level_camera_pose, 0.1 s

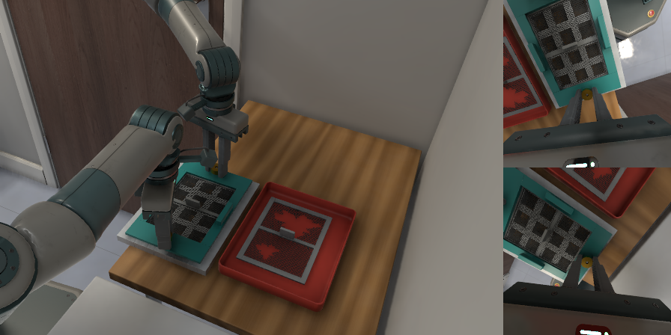R -123 719 600, 0 100 0, 2 0 -100, 25. L -36 718 805, 0 100 0, -83 0 56, 25. Base. Camera 1515, 4 66 75, 100 -6 0
R469680400500600500502500400025 L491680451500600500417500556025 B500500500

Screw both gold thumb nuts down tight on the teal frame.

R469680400500600500443500417015 L491680451500600500465500594015
